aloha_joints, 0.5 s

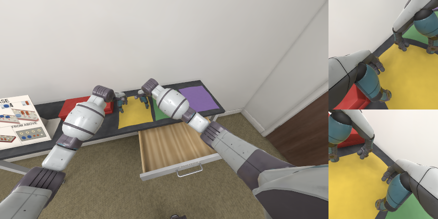R joints 59 17 -43 83 24 -71 24, 823 -22 851, -1 -1 -100, 96 27 -1, 66, tips 21 15 153, 30 101 155, 6 101 154. L joints 56 26 -37 87 31 -69 17, 822 142 856, -1 1 -100, -96 27 1, 66, tips 21 -15 153, 30 -101 154, 6 -101 155. Torso joints 517. Base. Head -14 48. Camera 166 -19 1487, 65 -16 -74, -24 -97 0
[0.972, 0.456, -0.648, 1.516, 0.542, -1.206, 0.302, 0.55, 0.021, -0.015, 0.153, 0.030, -0.101, 0.154, 0.006, -0.101, 0.155, 1.025, 0.298, -0.748, 1.456, 0.423, -1.238, 0.424, 0.55, 0.021, 0.015, 0.153, 0.030, 0.101, 0.155, 0.006, 0.101, 0.154, 0.517, 0.000, 0.000, 0.000, -0.243, 0.838]

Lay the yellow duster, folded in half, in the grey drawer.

[0.973, 0.454, -0.648, 1.509, 0.540, -1.196, 0.298, 0.55, 0.022, -0.014, 0.153, 0.030, -0.101, 0.154, 0.006, -0.101, 0.154, 1.027, 0.295, -0.747, 1.446, 0.421, -1.232, 0.423, 0.55, 0.021, 0.015, 0.153, 0.030, 0.101, 0.155, 0.006, 0.101, 0.154, 0.516, 0.000, 0.000, 0.000, -0.243, 0.837]
